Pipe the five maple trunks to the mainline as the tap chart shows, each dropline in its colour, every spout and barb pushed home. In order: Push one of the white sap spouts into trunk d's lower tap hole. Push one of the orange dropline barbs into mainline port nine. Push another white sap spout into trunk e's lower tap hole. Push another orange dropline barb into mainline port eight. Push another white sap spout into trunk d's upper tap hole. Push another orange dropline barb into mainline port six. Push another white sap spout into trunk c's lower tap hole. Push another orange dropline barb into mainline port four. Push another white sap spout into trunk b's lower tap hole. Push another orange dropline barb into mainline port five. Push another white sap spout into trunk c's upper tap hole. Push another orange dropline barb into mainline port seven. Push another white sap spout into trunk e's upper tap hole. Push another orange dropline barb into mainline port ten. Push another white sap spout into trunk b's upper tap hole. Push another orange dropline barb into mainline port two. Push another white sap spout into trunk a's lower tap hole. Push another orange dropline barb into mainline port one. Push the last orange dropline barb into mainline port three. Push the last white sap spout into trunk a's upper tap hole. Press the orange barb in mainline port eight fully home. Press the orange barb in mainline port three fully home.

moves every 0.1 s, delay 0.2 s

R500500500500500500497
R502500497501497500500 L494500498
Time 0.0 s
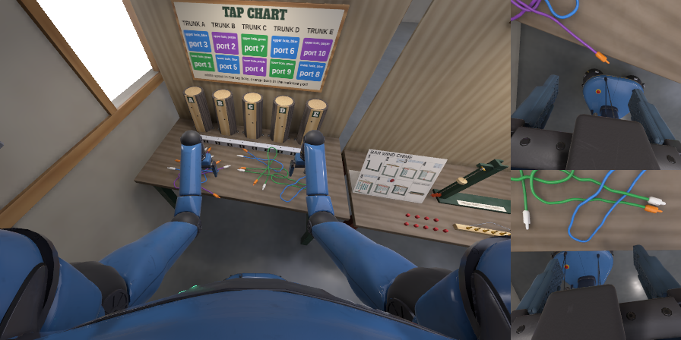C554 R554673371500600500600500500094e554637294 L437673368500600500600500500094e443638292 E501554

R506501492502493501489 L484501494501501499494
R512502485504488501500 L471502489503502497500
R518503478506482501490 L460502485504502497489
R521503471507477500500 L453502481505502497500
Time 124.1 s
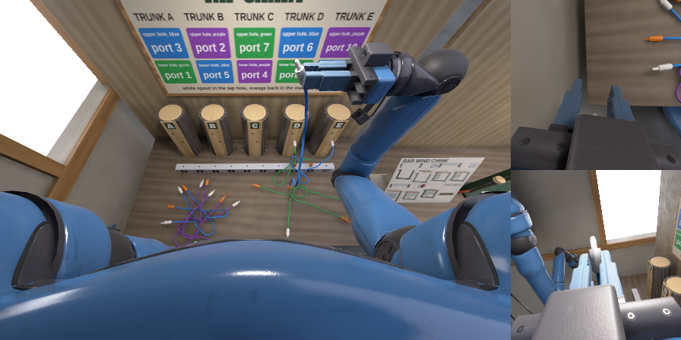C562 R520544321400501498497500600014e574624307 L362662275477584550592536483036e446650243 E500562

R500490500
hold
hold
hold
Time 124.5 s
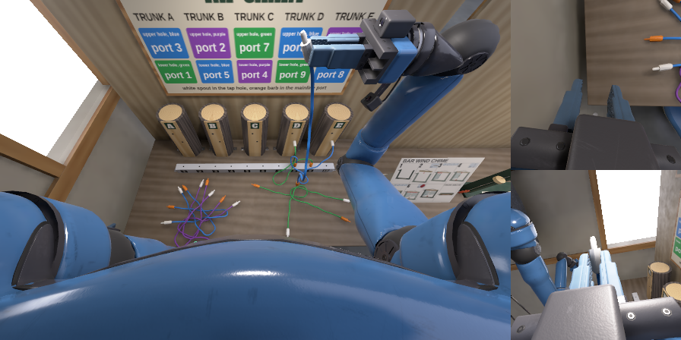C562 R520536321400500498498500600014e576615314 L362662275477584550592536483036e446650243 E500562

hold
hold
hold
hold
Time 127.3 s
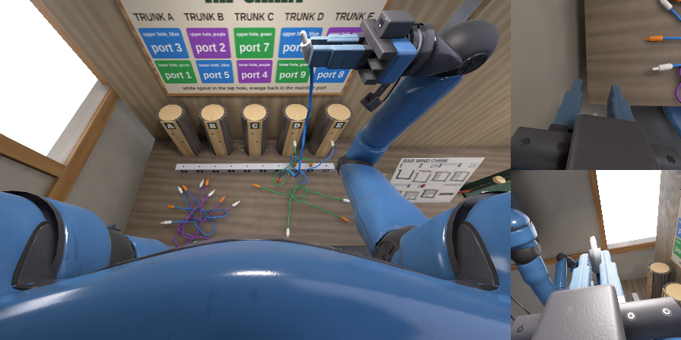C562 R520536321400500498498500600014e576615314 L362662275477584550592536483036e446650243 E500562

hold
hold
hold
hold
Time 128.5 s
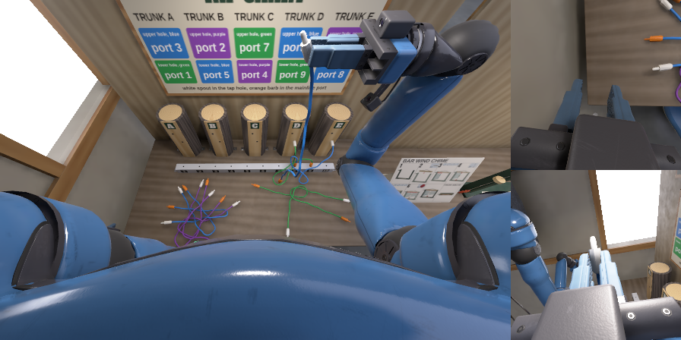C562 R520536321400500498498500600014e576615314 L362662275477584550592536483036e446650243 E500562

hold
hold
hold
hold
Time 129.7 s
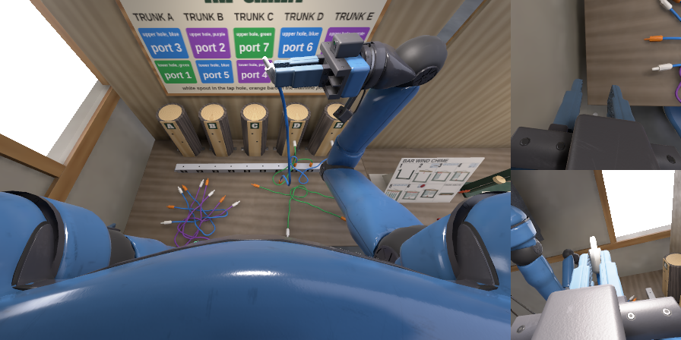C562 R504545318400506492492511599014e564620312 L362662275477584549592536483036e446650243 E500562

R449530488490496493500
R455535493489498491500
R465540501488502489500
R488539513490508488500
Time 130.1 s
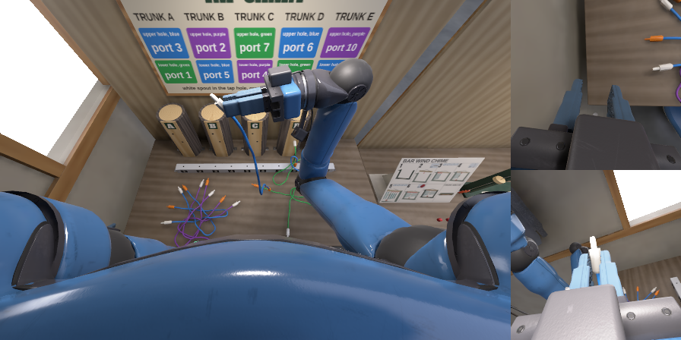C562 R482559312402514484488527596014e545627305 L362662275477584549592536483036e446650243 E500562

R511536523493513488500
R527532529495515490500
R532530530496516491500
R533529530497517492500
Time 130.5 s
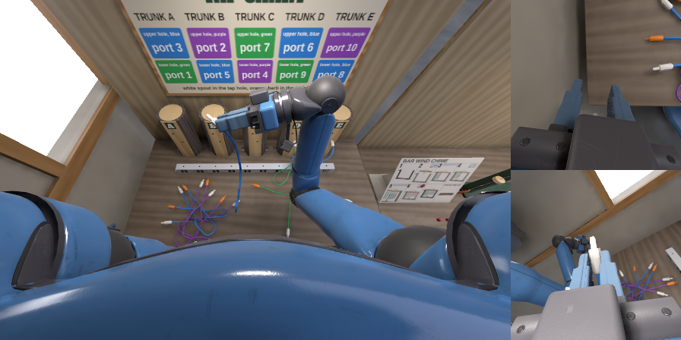C562 R479575319404529495507540591014e541633297 L362663275477584550592535483036e447650243 E500562

R532528530497518494500
R531528529497519494500
R531529529496519494500
R532530529495518493500
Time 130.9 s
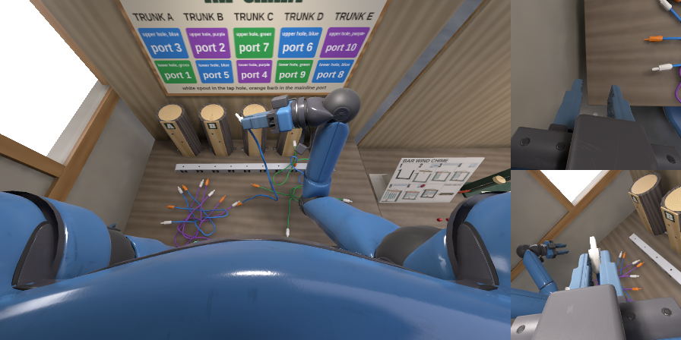C562 R493588333409539517534542584014e549638291 L362662275477584550592536482036e446650243 E500562

R532531529495518492500
R531532527494518491500
R529532525493518489500
R526531523493518487500
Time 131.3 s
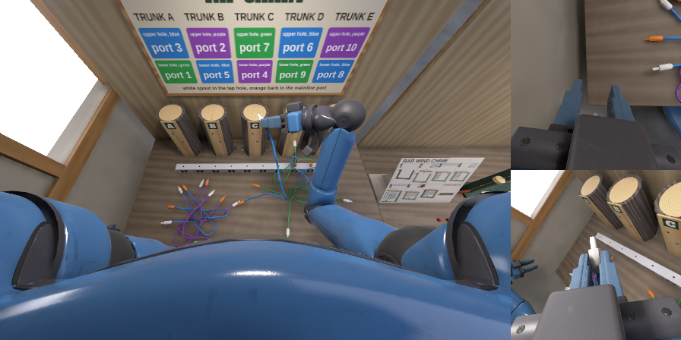C562 R507602346422550538560543568014e553641285 L362662275477584550592536483036e446650243 E500562

R524530521493518486500
R522528519494518486500
R520527517496518486500
R519527515496518485500
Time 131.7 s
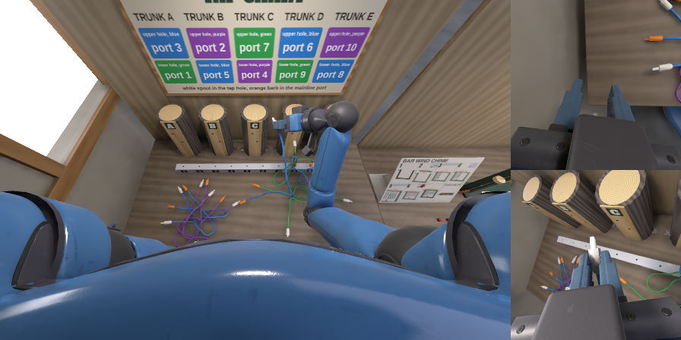C562 R518616356445567550583535544014e553642283 L362662275477584550592536483036e446650243 E500562

R520527515495517484500
R519529516493516483500
R516531516492515484500
R511532516492511487500
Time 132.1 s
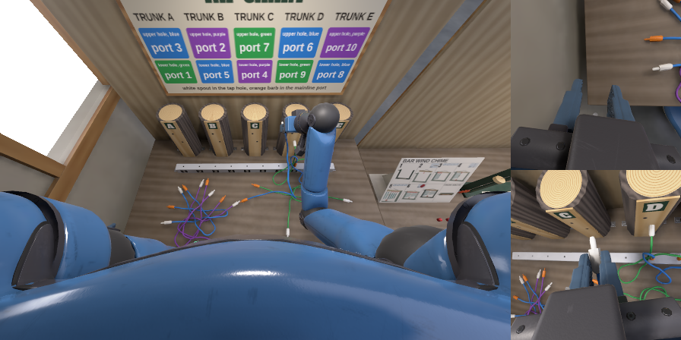C562 R527628363476580555597516518014e549643281 L362662275477584550592536483036e446650244 E500562

R507531517493507492500
R503529517496503496500
R501527516
R500523512
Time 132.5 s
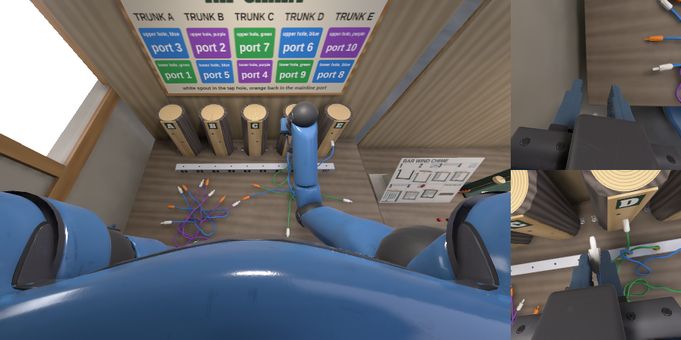C562 R532642371498588547600501503014e546642283 L362662275477584550592535483036e446650243 E500562

R499516509
R499508505
R499502501
hold
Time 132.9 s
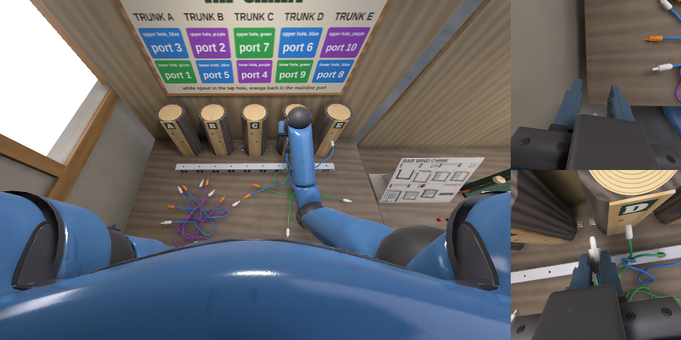C562 R532651376499588547600500503014e546642282 L362662275477584550592536483036e446650243 E500562

hold
hold
hold
hold
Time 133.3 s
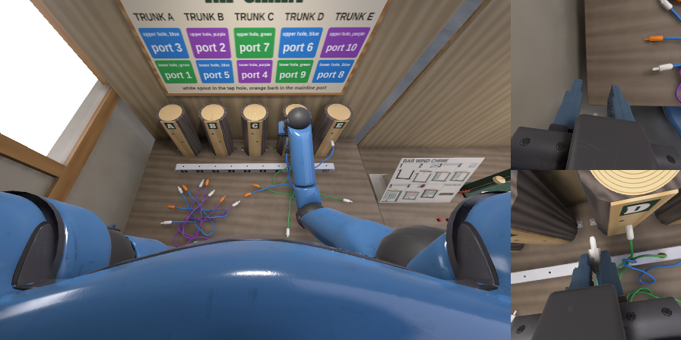C562 R532651376499588547600500503014e547642282 L362662275477584550592536483036e446650243 E500562

hold
hold
hold
hold
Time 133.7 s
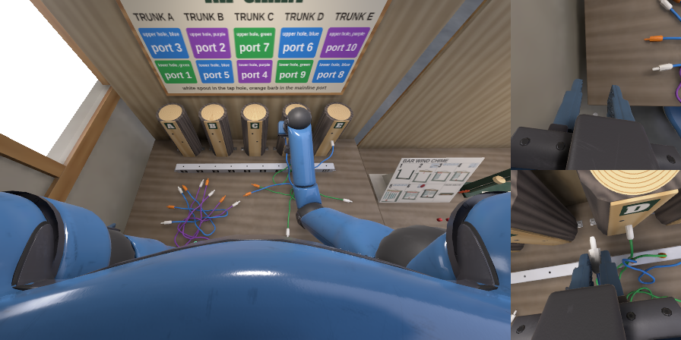C562 R532651376498588547600500503014e547642282 L362662275477584550592536483036e446650243 E500562

hold
hold
hold
hold
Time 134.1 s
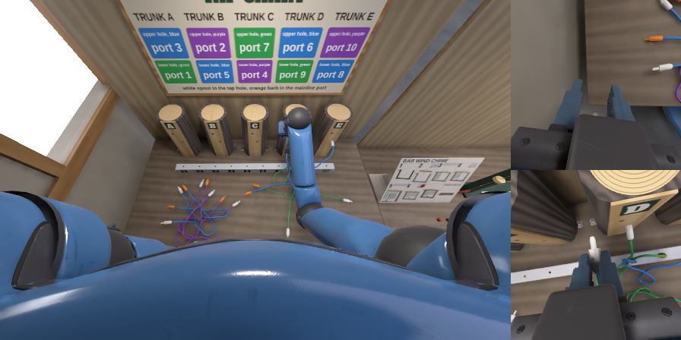C562 R532651376498588547600500503014e547642282 L362662275477584550592536483036e446650243 E500562

R506506501
R512513501
R517520501
R520523502500501500500
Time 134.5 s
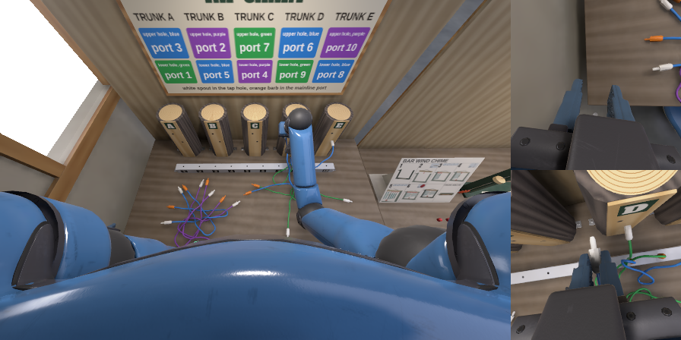C562 R534653376498588547600500503014e547643282 L362662275477584550592535483036e446650243 E500562

R520523503
R519521503
R513514506
R506507509
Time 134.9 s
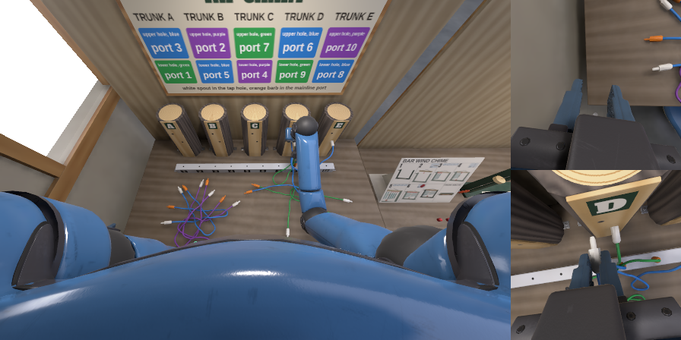C562 R542663377499588547600500502014e550644278 L362662275477584550592536483036e446650243 E500562

R502502510
R500500510
R500499510
R500499508
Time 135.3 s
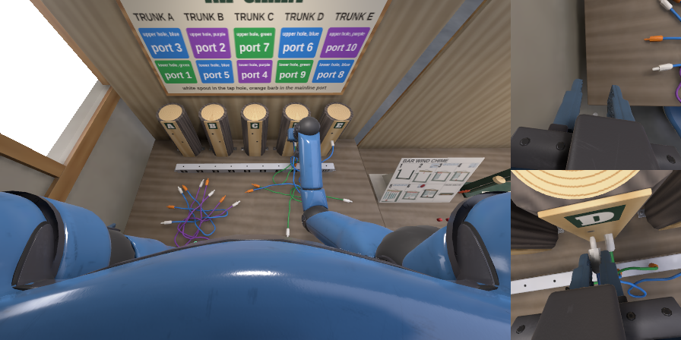C562 R544666381499588547600500502014e551644279 L362662275477584550592536483036e446650243 E500562

R500499504
hold
R500500502500500500500
hold
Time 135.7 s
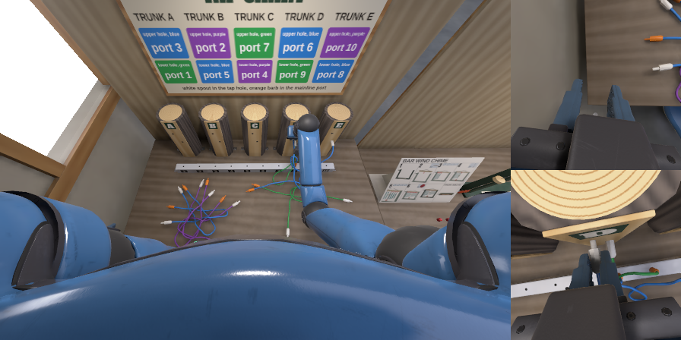C562 R544666384499588547600500502014e551643282 L362662275477584550592536483036e446650244 E500562

hold
R500500501
R500500502
R500500504
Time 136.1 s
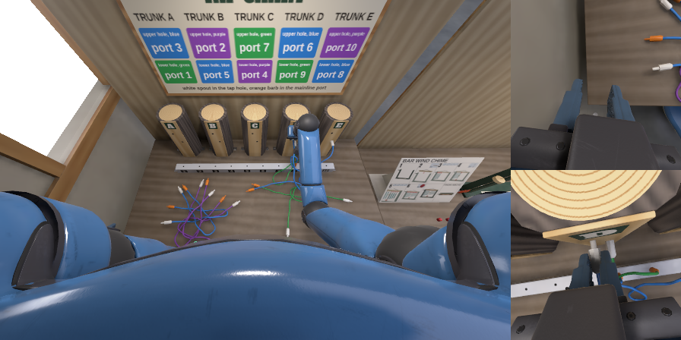C562 R544666384499589546600500502014e551643283 L362662275477584550592536483036e446650244 E500562

R500500507
R500500510
R500500510
R500501511
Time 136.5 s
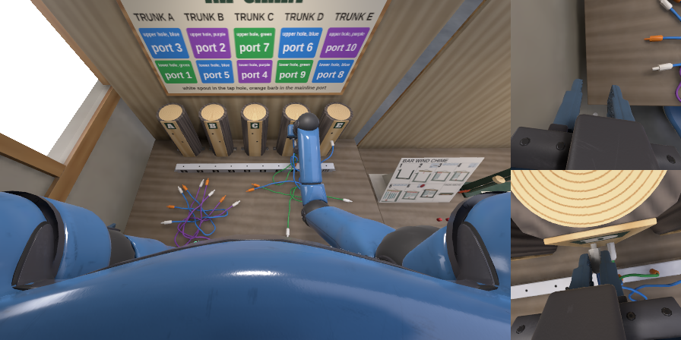C562 R544666386499589546600500502014e551642284 L362662275477584550592536483036e446650244 E500562

R500501512
R500502512
hold
hold
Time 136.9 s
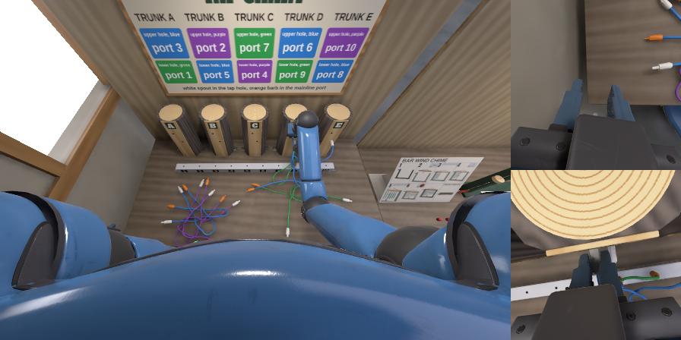C562 R544666388499589545600500502014e551641287 L362662275477584550592536483036e446651245 E500562

hold
R500501506
R500500503
R500499501
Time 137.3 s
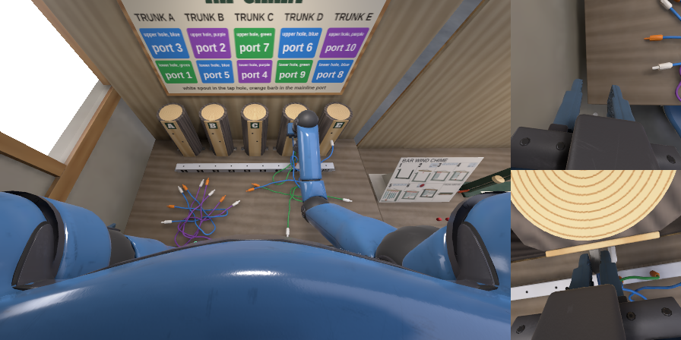C562 R544666388499589545600500502014e551641287 L362662275477584550592536483036e446651245 E500562

R500499499
R500499498
hold
hold
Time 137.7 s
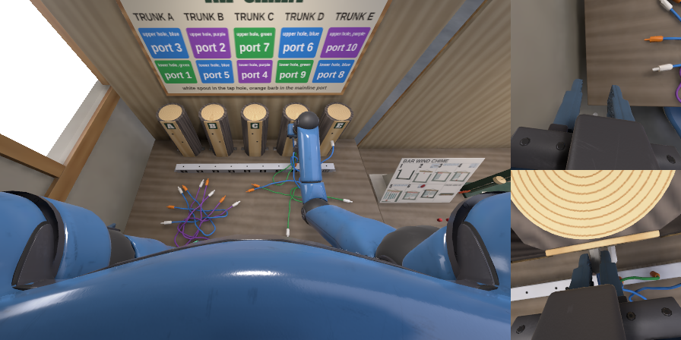C562 R544666386499589546600500502014e551642284 L362662275477584549592536482036e446650243 E500562

R500499498500500500516
hold
R500499498
hold
hold
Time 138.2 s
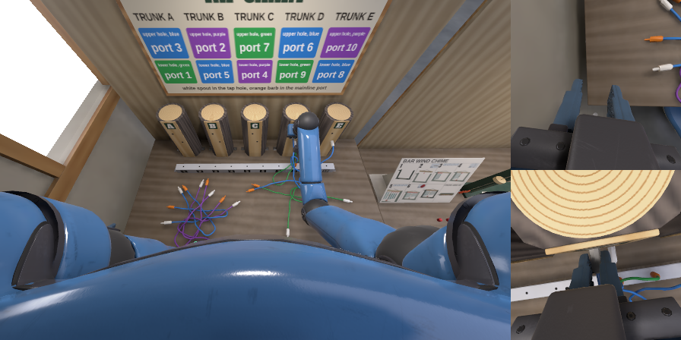C562 R544666386499588547600500502014e551642284 L362662275477584549592536482036e446650243 E500562

hold
R500495497500500500503
R500487493
R500481486500500500503
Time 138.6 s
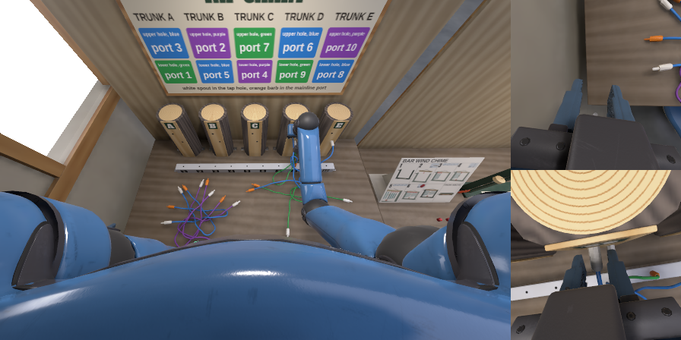C562 R544666386499588547600500502030e551642284 L362662275477584550592536483036e446650244 E500562

R500479477
R499483466
R498490455499498499500
R493500454497492498500
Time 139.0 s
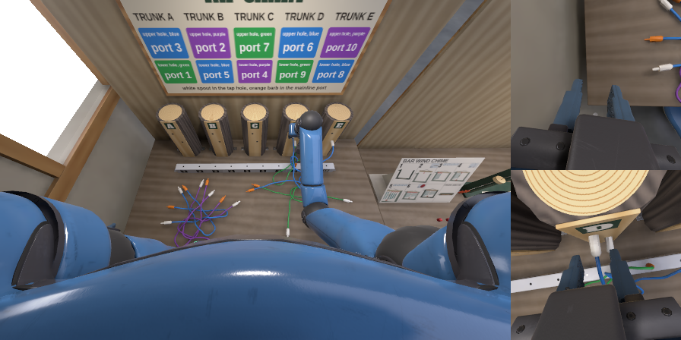C562 R544659380499588547600500502036e551643281 L362662275477584549592536482036e446650243 E500562

R485510463495483497500
R479516474493477497500
R477519484493475497500
R478520490494474497500
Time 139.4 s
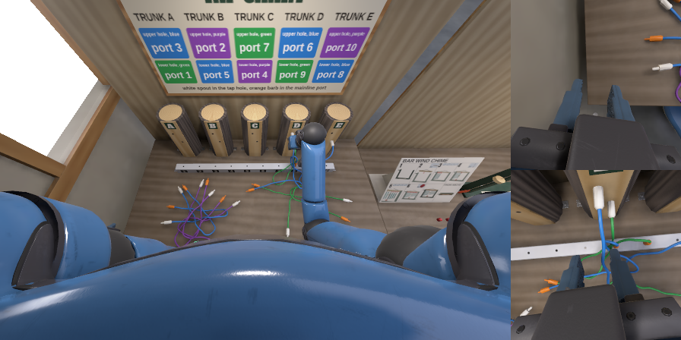C562 R541658362495590543599498515036e552647269 L362662275477584550592536483036e446650244 E500562

R478519490494474498500
R477518489495474499500
R477518489496474500500
R478517488497474501500
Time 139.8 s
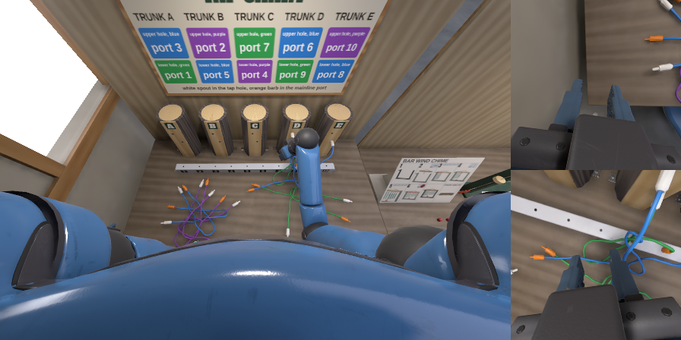C562 R531667355485594531585497552036e551648267 L362662275477584549592536482036e446650243 E500562

R478517488497474502500
R478517488498474502500
R478517488499474503500
R478516488499474504500
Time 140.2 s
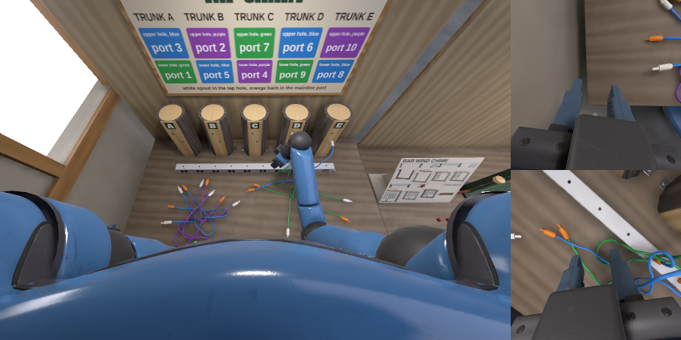C562 R521675350475595517558501581036e550648267 L362662275477584550592536483036e446650244 E500562

R478516487499475505500
R479516486500475506500
R479516486501475507500
R478517486501475507500
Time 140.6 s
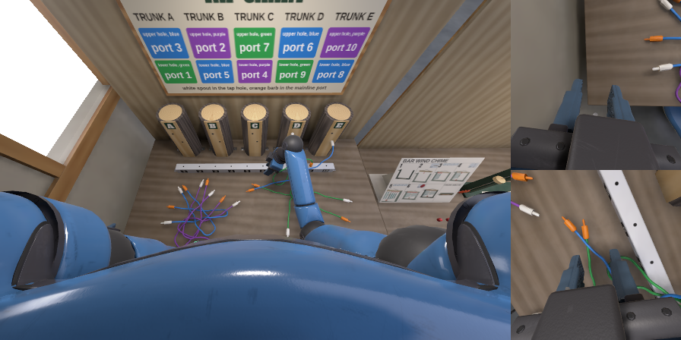C562 R512682345465594504522504598036e549648267 L362662275477584550592536483036e446650243 E500562

R478519486502475508500
R479524487502480507500
R482530489501486505500
R487529492501492504500
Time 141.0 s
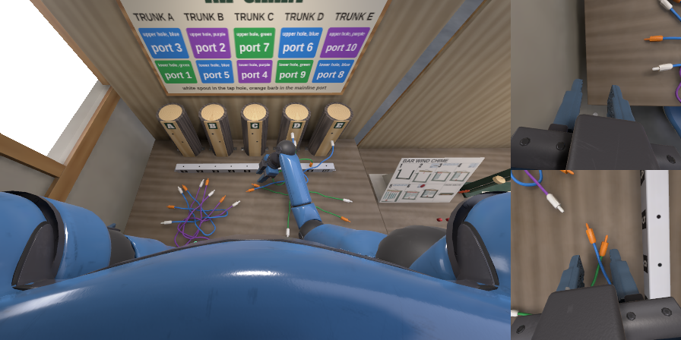C562 R502690338456589490483503598036e548648268 L362662275477584550592536483036e446650243 E500562

R491522495501496502500
R495513497
R499504499500500500500
hold
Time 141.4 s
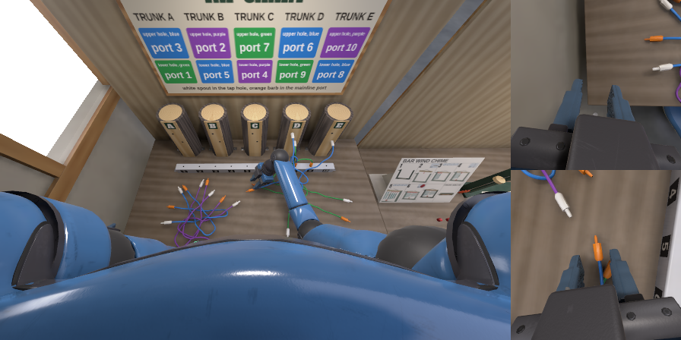C562 R496702334453587484468500595036e547647268 L362662275477584550592536483036e446650243 E500562

hold
R500500500
R499504499500500500495
R497512497
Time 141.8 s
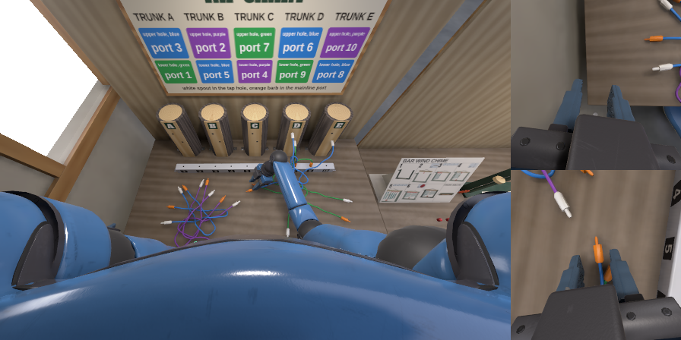C562 R495703334453587484468500595036e547647268 L362662275477584550592536483036e446650243 E500562

R496518496500501499490
R496521496501502499500
R497521497
R498519498
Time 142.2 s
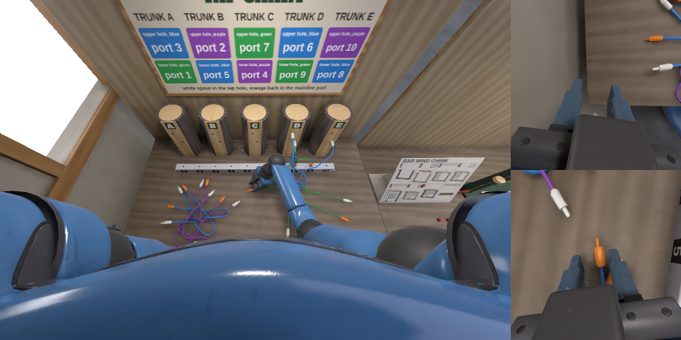C562 R494709333454587485469500595028e547647267 L362662275477584550592536483036e446650243 E500562

R499515500
R500512500
R500507501500500499474
R499502504
